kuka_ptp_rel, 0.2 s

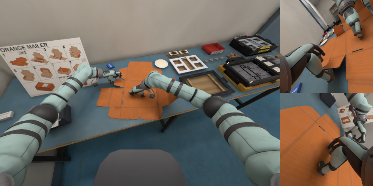R joints 61 27 -57 80 90 -64 -10, 509 20 1, 1 -1 -100, 18 98 -1, 32, tips 13 8 91, 13 69 91, 5 37 63. L joints 52 38 -32 61 122 -63 -43, 619 161 38, 7 -39 -92, -49 79 -37, 32, tips 11 -9 91, 13 -69 92, 5 -37 63. Torso joints 204. Base. Head 0 46. Camera 157 2 554, 56 0 -83, 0 -100 0

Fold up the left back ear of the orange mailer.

R: PTP_REL {A1 0.03, A2 -0.04, A3 0.00, A4 -0.10, A5 0.04, A6 -0.01, A7 -0.06}
R: GRIP(31.3)
L: PTP_REL {A1 -0.82, A2 -1.88, A3 4.28, A4 -2.38, A5 7.05, A6 -3.04, A7 -2.64}
L: GRIP(28.1)
